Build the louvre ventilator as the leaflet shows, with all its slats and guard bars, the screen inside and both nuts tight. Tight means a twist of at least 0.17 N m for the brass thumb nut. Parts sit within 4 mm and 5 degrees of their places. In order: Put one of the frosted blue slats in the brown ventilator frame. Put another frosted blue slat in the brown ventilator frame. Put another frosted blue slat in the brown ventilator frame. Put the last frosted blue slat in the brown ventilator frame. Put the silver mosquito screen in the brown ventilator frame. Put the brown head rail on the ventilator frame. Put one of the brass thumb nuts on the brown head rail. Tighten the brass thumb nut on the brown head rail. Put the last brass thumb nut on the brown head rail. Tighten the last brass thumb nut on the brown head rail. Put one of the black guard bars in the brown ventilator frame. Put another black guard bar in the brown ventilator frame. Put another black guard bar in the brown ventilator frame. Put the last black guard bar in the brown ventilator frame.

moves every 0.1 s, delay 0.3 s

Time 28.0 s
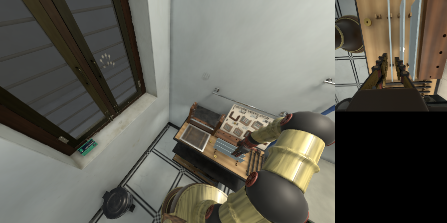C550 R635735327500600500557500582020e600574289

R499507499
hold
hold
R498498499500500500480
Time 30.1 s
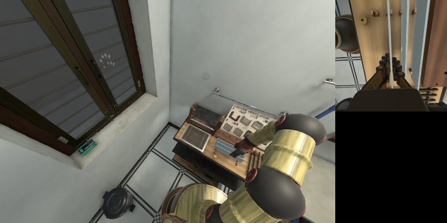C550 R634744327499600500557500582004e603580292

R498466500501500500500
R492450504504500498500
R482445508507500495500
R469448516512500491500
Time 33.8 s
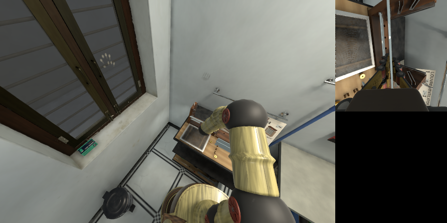C550 R582710382536571560540430559004e552566295

R502501501
R502501502
R503502502
R503501501
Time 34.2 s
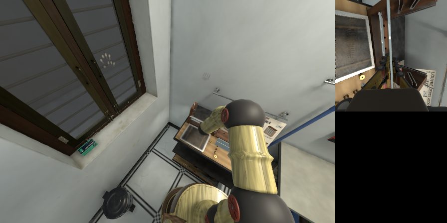C550 R582711383537571560541429558004e552567296

R504500500
R504500498
R504500499500500500500
R503501501500501499500
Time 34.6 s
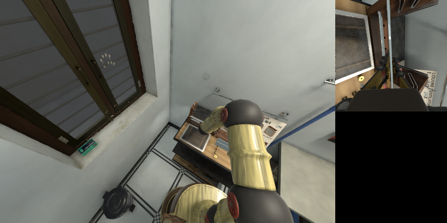C550 R583712385537571560541429558004e553569297

R503501503
R502502502500501499500
R502502502500501499500
R502501502500501499500
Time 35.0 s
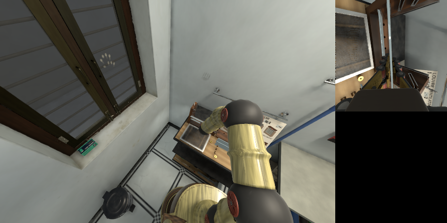C550 R584713385537571560540429558004e553570298

hold
R501499499500501500500
hold
hold
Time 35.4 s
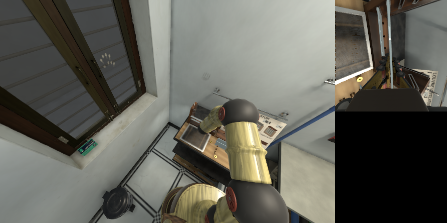C550 R585715387540571559540429558004e553571301

hold
hold
hold
R500497498
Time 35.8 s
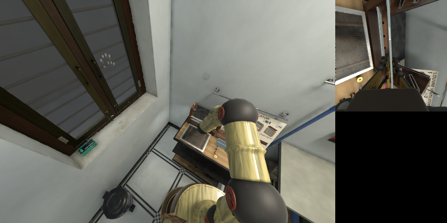C550 R585715387540571558540429558004e553572301

hold
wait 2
R504506505
R508513511
R511518515
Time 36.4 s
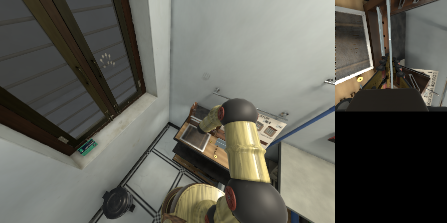C550 R585715387540571558540429558004e552571301

R511517515
R510514512500499500500
R509511509500499500514
R505506504
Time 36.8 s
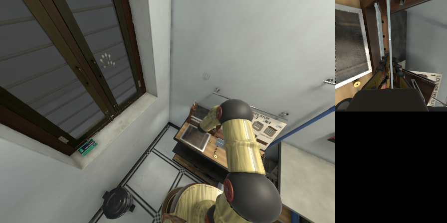C550 R588721392540571558540429558004e554577306

hold
hold
hold
hold
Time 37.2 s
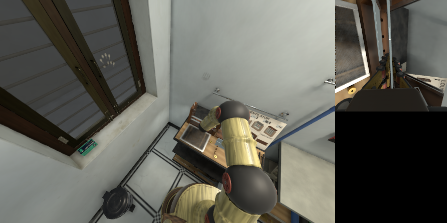C550 R590726396540571558540430559004e556582309

hold
hold
hold
R501498499
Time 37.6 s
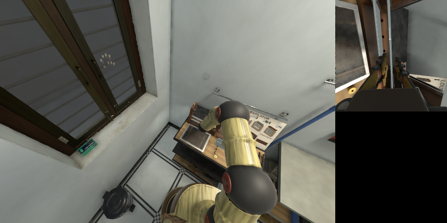C550 R590726396540571558540430559020e556582310

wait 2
R496489490
R491479480500500501500
R492472467498500502500
R500475455496500503500
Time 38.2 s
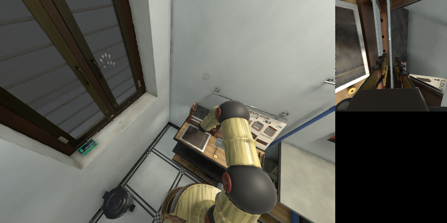C550 R590726395540571558540430559020e556582310

R514485449494498507500
R525497447492496511500
R531503448491497512500
R530504449491498510500
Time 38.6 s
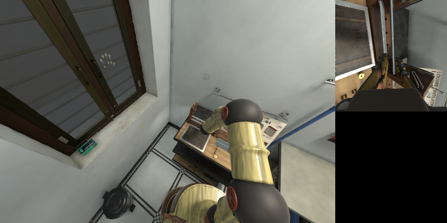C550 R588716381537574556542433561020e556571300

R531503450490500507500
R534503449487502504500e519495480
R531503458488502503500e518497490
R526503473490502503500
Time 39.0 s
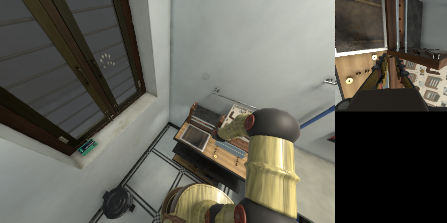C550 R598717361522585549548447570020e565565286

R524502482492501502500
R523504485492501502500
R523502484493501503500
R520499487494501502500
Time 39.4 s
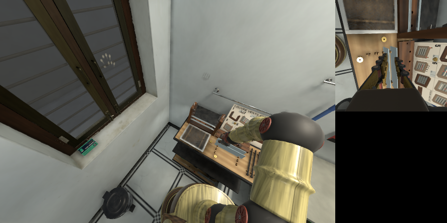C550 R609719347519592534552461576020e572563280

R514498491496500502500
R509500495497500501500
R508502495497501500500
R508502494497500500500
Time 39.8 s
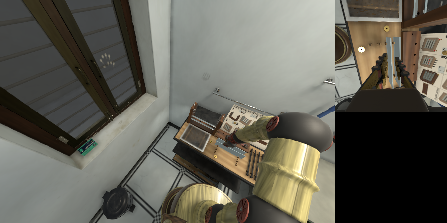C550 R617720342516595526554470578020e577563280

R507500496498500501500
R506499498498500502500
R506500498498500502500
R507500497498500502500
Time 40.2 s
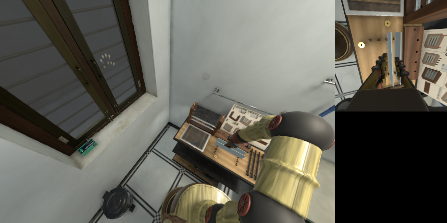C550 R621721340515596522555474579020e580564281

R507500496497500501500
R507500496497500501500
R507500497498500501500
R507500497498500501500
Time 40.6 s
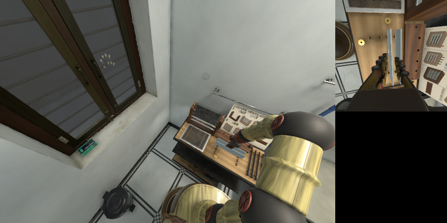C550 R624722340512598519556478580020e582565282

R507499496498500501500
R507500496497500502500
R520504493494500504500
R537510490489500508500
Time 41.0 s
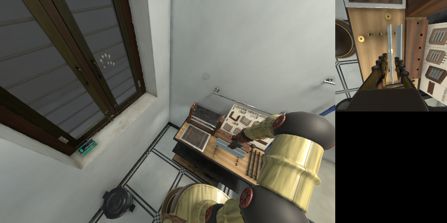C550 R627722339510598515556482581020e585566283

R537517490489500508500
R522521494494500505500
R506516497498500501500
R498505498
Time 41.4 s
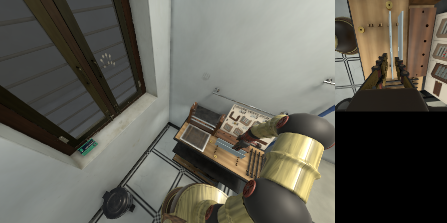C550 R638725336502600504557495582020e593571285

hold
hold
hold
hold
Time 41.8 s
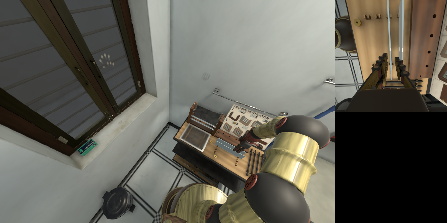C550 R640732334499600501557500582020e598578288

hold
hold
hold
hold
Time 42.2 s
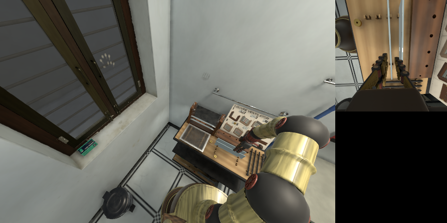C550 R641732335499600501557500582020e599578288

R497497499
R496497499
hold
hold
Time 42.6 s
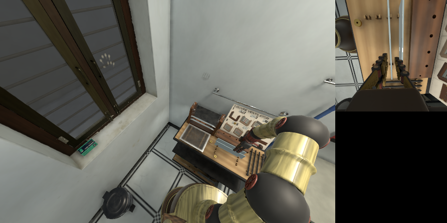C550 R641731335499600501557500582020e599578288

hold
R499507500
R499516500499500500500
R499522499
R499520500
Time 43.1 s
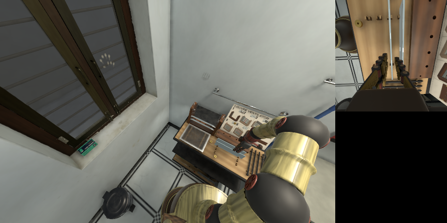C550 R640731335499600501557500582020e598577288

R498517499
R498513499
R499507499
R499502499
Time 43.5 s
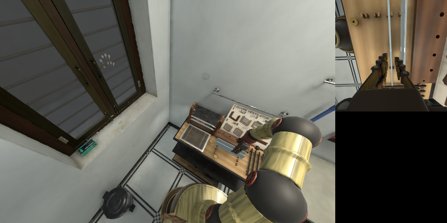C550 R640740335499600499557501582020e601583291

hold
R498498499500500500480
hold
R499498499
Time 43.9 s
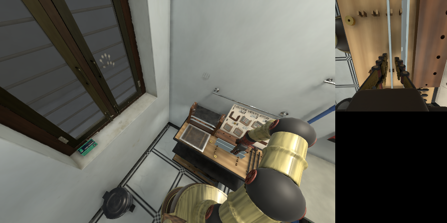C550 R640744335499600500557501582020e602586292

hold
hold
hold
hold
hold
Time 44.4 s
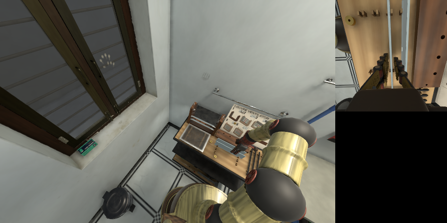C550 R640744335499600500557501582010e602586292

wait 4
R500499500
hold
hold
R499485499501500499500
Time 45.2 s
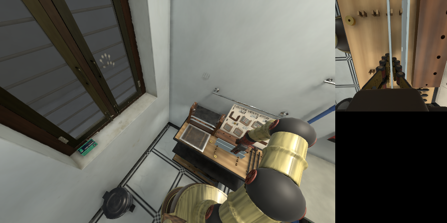C550 R640744335499600500557501582004e602586292

R498469499
R493452500503500498500
R485445500505500497500
R472445503508500494500
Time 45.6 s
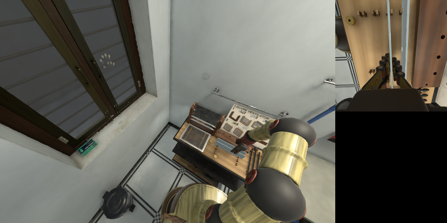C550 R640742334499600500557501582004e601585292

R461451505511500491500
R456456507514500490500
R455458511516500491500
R454463518516499494500
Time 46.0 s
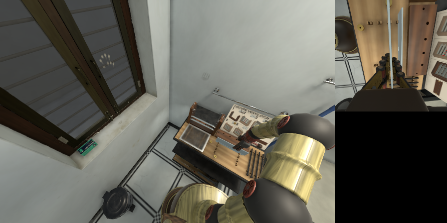C550 R634722335505600507556491582004e590568283

R454469524515498495500
R459477529514497497500e475490493
R462483532513497498500
R462487536511498498500
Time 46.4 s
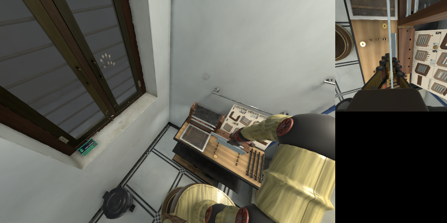C550 R617705341520594529553465577004e571554272

R461489538510499497500
R460490541509499495500
R459488544510500492500
R460488542510502490500
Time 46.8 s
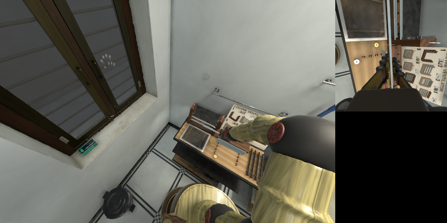C550 R601698354523586546549449571004e563551271

R467493538509502492500
R478500533507500495500
R494506525505499498500
R505510515
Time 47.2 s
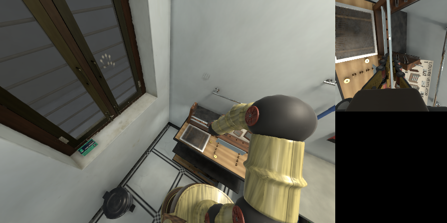C550 R585695370533576556543435563004e554550282

R508507507
R505502502
hold
hold
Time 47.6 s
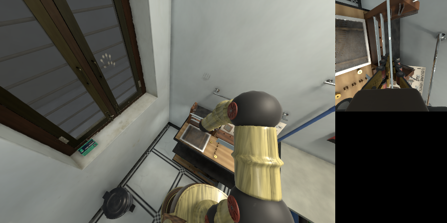C550 R581697382537570560539429558004e551555291

hold
hold
hold
hold
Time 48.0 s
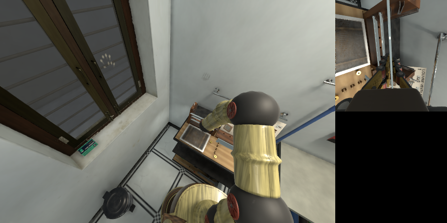C550 R581698383537570561539429558004e551556292

R502498498
R503498498
hold
hold
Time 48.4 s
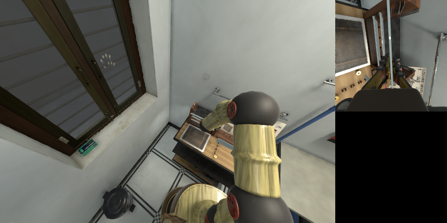C550 R581698383537570561539429558004e551557292

hold
hold
R501499499501500501500
R501499500
R501500501
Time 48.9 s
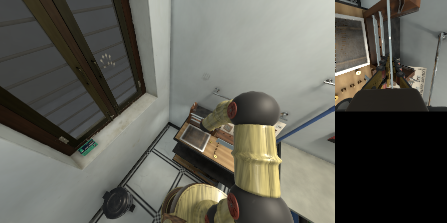C550 R582698383537570561539429558004e552557292

R502500502
R502501501
R502501501
R502501501
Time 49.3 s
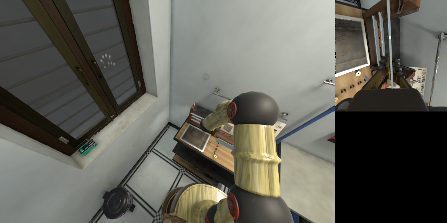C550 R582699383536570561540429558004e552557293

R503501501
R505500499500500501500
R505500498
R504500500500501500500
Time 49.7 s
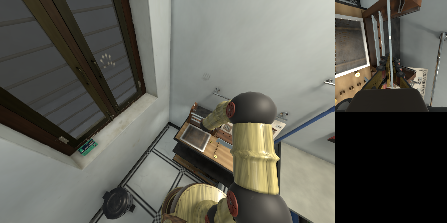C550 R583700385537570561540429558004e552558294

R503501501500501499500
R502502502500502499500
R502502503500502499500
R502502502
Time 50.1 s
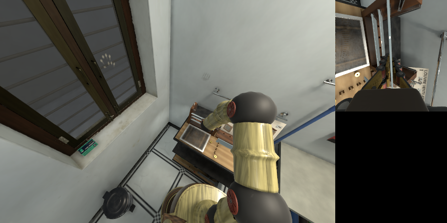C550 R584702385537571560541430558004e553559295

R501501501500501499500
R501499500
R501498499500500500500
hold
